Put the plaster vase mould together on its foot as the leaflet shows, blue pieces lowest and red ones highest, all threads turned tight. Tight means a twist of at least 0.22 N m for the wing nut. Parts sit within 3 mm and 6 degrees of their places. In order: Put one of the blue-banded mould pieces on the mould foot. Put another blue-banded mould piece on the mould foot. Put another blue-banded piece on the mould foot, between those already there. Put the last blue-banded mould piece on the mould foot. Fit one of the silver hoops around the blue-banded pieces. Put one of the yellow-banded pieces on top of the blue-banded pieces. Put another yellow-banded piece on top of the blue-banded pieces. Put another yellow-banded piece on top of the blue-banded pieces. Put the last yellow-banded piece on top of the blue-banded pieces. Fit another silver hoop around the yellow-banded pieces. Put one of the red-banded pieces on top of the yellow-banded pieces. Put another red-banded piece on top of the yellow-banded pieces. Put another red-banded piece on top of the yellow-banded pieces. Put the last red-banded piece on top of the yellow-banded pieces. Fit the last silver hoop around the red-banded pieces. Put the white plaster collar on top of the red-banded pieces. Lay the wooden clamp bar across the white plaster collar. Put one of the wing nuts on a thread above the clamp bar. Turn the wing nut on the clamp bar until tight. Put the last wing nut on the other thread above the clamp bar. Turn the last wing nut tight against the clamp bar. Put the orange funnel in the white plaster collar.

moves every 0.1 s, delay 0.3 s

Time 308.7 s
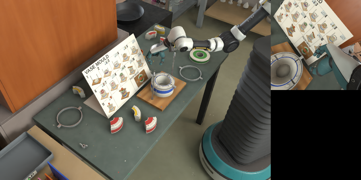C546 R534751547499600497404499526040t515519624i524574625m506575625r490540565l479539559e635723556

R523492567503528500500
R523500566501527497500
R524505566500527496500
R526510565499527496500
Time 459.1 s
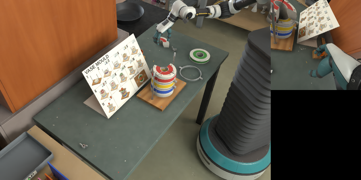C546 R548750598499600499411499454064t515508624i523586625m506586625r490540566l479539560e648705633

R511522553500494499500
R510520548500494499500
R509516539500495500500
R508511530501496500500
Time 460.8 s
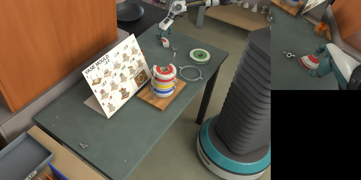C546 R556776638500600500420500440064t515508624i523586625m506586625r490540566l479539560e647698638

hold
R501498499
Rt500507500i500494500m500494500
Rt500513500i500488500m500488500
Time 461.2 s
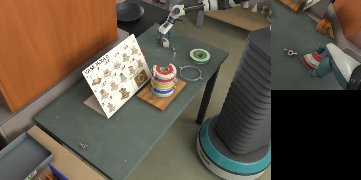C546 R556782638500600500420500440064t515508624i523586625m506586625r490540566l479539560e645703633

Ri500488500m500488500
Rt500511500i500489500m500489500
Rt500502500i500501500m500500499r500500499l500500499
Rt501510498i500498499m500498498r500500497l500500498
Rt501518496i499495498m499495497l500500497
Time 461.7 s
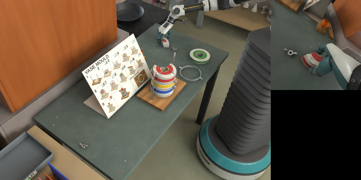C546 R556782638500600500420500440043t515517625i523575625m506576625r490540566l479539560e645703633

Rt501517496i499492499m499492498r500500497
Rt501518496i499488499m499488498r500500497l501500498
Rr500500497l501501498
Rr500500497l501501498
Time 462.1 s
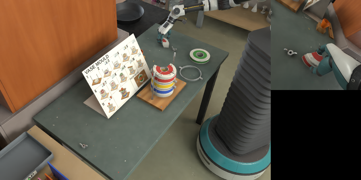C546 R556782638500600500420500440041t515520624i523576625m506576624r490540563l479540557e645704633

Rt501519496i500490498m500490497r500500497l500500498
Rl500500498
Rr500501497l500500498
R501493499
R501485498l500501498
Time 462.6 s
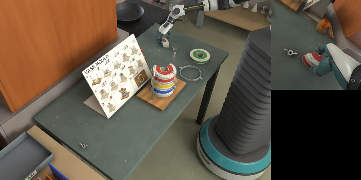C546 R556782638500600500420500440040t515519624i523574625m506575625r490540559l479540554e645704633

R500477492500498500500
R500473483500495500500m499491498r499501499
R498469470500491500500
R495465457500488500500
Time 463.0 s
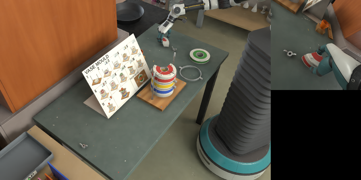C546 R555778637500600500420500439040t515519624i523574625m507574625r491541557l479541552e647701636

R493463448500485499500r500502499
R493462442500483499500
R493464440500482500500
R493467440500482500500
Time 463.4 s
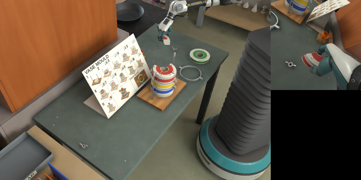C546 R554765622500600500431500428040t515519624i523574625m506575625r490542556l478541551e647698638

R492468439500482500500
R492469438500482500500
R492470437500481500500
R492472437500481499500
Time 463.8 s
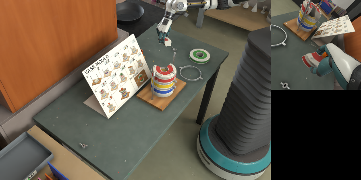C546 R551752598500600501451501413040t515519624i523574625m506575625r490543556l478541551e639705628

R493473437500481499500
R493474436500481499500
R493477437500481500500
R493479435500481500500
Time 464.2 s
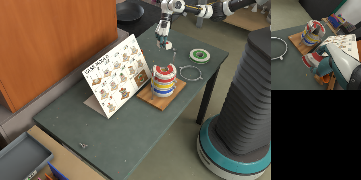C546 R547741573501600501475501403040t515519624i523574625m506575625r490543556l478541551e627710606

R494483439500482500500
R495487445500483500500
R496493457500487500500
R498500469500491500500
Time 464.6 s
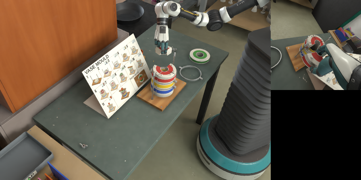C546 R544734548501600501501501400040t515519624i523574625m506575625r490543556l478541551e616706580

R499503483500495501500
hold
R501498499
R502498499500500500500
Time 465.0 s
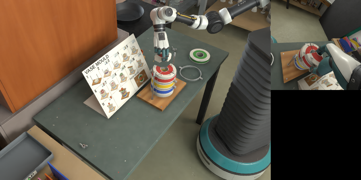C546 R542734534501600501516501401040t515519624i523574625m506575625r490543556l478541551e611699567

R502498499
hold
R502499500
R502503500t500519496
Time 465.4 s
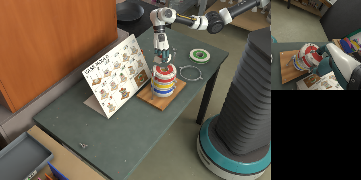C546 R542734534500600501516501401040t515519624i523574625m506575625r490543556l478541551e611699566

R502508500
R501514499
R501517499
R502517499
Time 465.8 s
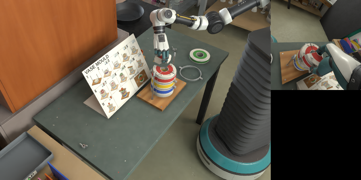C546 R542735534500600501516501401040t515519624i523574625m506575625r490543556l478541551e612699566

R502515499
R502511498
R502508497
R502504498
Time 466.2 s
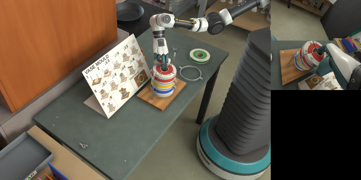C546 R542743534501600501516501401040t514519624i523574625m506575625r490543556l478541551e612701566

R502502498
R502502499
R502503499
R502503500
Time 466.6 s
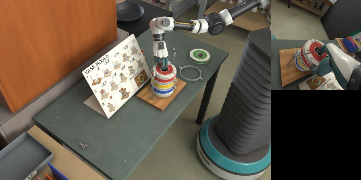C546 R542746533501600501516501401040t514519624i523574625m506575625r490543556l478541551e613701565

R501502500
R502501500
R501500499
hold
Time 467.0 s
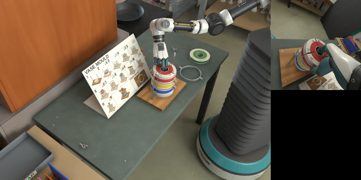C546 R542749533501600501516501401040t514519624i523574625m506575625r490543556l478541551e613701565

hold
hold
R502500500t501510498i500495499m500495499
Rt499500500i500500501m500499500
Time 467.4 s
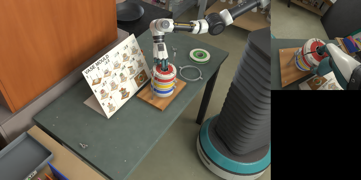C546 R542749533500600501516501401040t514519624i523574625m506575625r490543556l478541551e613701565

Rt500498500i500502500m500502500
Rt500496500i500504500m500505500
Rt501491500i500509499m500510500r500499502l500499502
Rm500508500r500497503l501497503
Rt501495500m500504500r500499505l500498505
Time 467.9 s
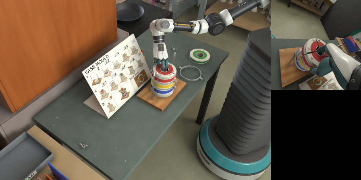C546 R542749533501600501516501401045t514517624i523576625m506577625r490543556l478541551e613701565

Rr500499503l500499503
Ri501500500r500500502l500500502
Rr500500502l501500502
Rr500500502
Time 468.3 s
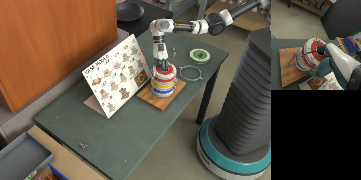C546 R542749533500600501516501401060t515509624i523584625m506584625r490541560l478539555e613701565

Rr500500502
Rr500500502l500500502
R501496499r500500502
R502488499r500500502
R502478500t500495500i500506500m500505500l500500501
R502472501t500486500i500513500m500514500r500499501
R501472504500501501500r500499501
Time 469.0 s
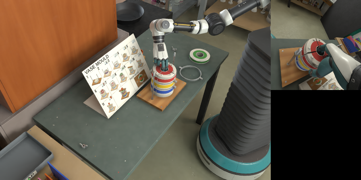C546 R542749533501600501516501401060t515509624i524584625m506584625r490541564l479539559e613701565

R501478513500502502500i500509500
R502487524500504503500
R503496535499506504500
R505501540498507504500
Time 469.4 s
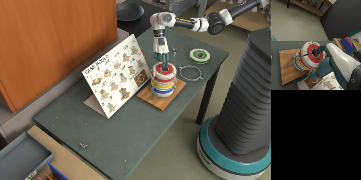C546 R542738536499600501515501401086t515496624i524597625m507597625r490540566l478539560e613701568

R507506539498507503500
R510510534498507503500
R515516530497508501500
R522521529496509500500
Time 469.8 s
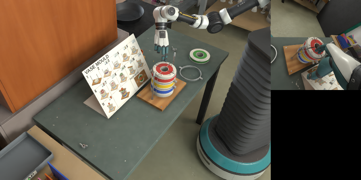C546 R542738549494600500507500400088t515495624i524598625m507598625r490540566l478539560e616706578

R532527524495509498500
R541530519495508497500
R550529511495504497500
R556526505497501497500
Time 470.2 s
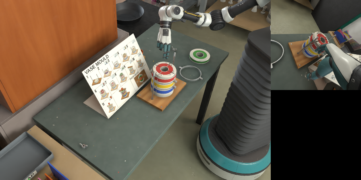C546 R551747562493600496494495400088t515495624i524598625m507598625r490540566l478539560e629715600

R561521499499496498500
R561517494502492499500
R553517491504490499500
R541521489505490499500
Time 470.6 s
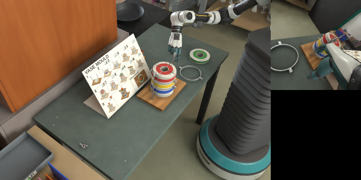C546 R572758565497600491492491401088t515495624i524598625m507598625r490540566l478539560e648719618

R528524489505492498500
R519524491505494498500
R510516494503496498500
hold
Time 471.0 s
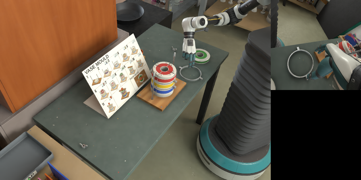C546 R589765562498600496503496400088t515495624i524598625m507598625r490540566l478539560e657722620

hold
hold
hold
R501499499
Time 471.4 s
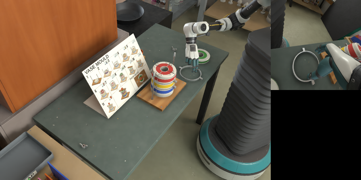C546 R592771560500600500508500400088t515495624i524598625m507598625r490540566l478539560e661727613

R501501499
R501512499
R500523500501500501500
R500529499
R500528499
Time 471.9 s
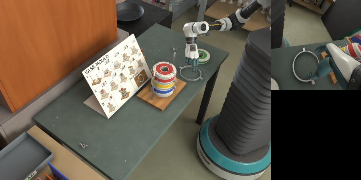C546 R592771560500600500508500400088t515495624i524598625m507598625r490540566l478539560e661727612

R500523499
R501517499t500495500i500504500m500506500
R501508499500500500500t500492499i499505500m500509500
hold
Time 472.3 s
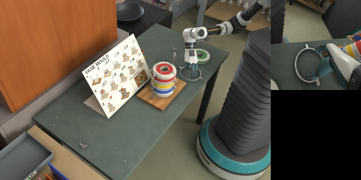C546 R592783560500600500508500400088t515495624i524598625m507598625r490540566l478539560e663730607

R501501500t500497499i500503499m500507500
Rt500497499m500506500
Rt500496499m500507500
Rt500495499m499508500
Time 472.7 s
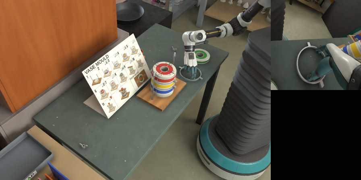C546 R592786560499600500508500400096t515491624i523604625m507602626r490540566l478539560e663731606

Rm499509499
Rt501494498
Rt501493498m499510499
Rt501492497m500510498
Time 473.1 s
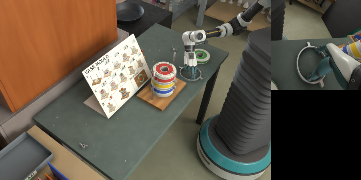C546 R592786561499600499508499400096t514491624i524602626m506603626r490540566l478539560e663730606

hold
Rt501491497m500511498
Rm499512498
Rt501489496m499512497
Rm499513497
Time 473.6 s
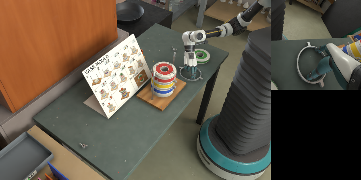C546 R592786560499600499508499400096t515492624i524602626m506603626r490540566l478539560e663730606

Rt501488496
Rm500514497
Rt502487495
Rt502486495m500515497
Rt502486494m499515496
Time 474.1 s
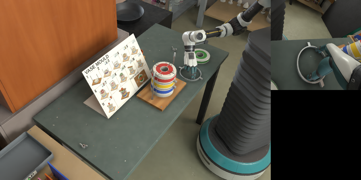C546 R592786560499600499508499400096t515491624i524602626m506603626r490540566l478539560e663731606

Rt502485494m499516496
Rt501485494m499517496
Rt503484493
Rt502483493m499518496
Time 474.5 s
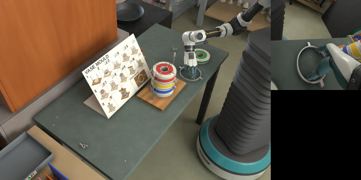C546 R592786560499600499508499400096t516492624i524602626m506604626r490540566l478539560e663731606

Rt501483493
Rt501482492m499519495
Rt501481492
Rm499519495
Rt501479491
Rm499520495
Rt501478490m499520494
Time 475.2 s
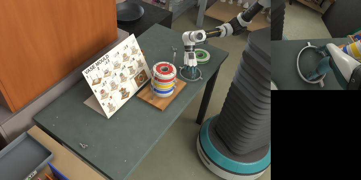C546 R592786560499600499508499400096t515492624i524602626m506604626r490540566l478539560e663731606

Rt501478490m499521494
Rt501477490
Rm499522494
Rt502477490
Rt503478490m499523493
hold
Rt503479491m499524493
Rt503479491
hold
Rt503480491m499525492
hold
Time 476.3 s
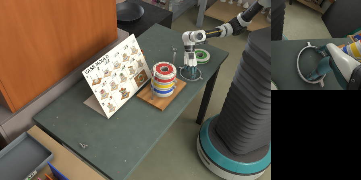C546 R592786560499600499508499400096t516492624i524602625m506605626r490540566l478539560e663731606

hold
Rt501481492m499525492
hold
Rt501482492m499526491
hold
Rt502482493
Rt502482493
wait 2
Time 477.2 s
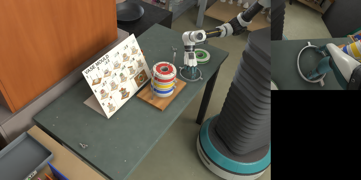C546 R592786561499600500508500400095t515495625i524602625m506607625r490540566l478539560e663731606

R501490499m499522492
R500478499
R499464498499500500500
R498455498
R498450497497501500500i500503499m499520493
R496449497496501500500
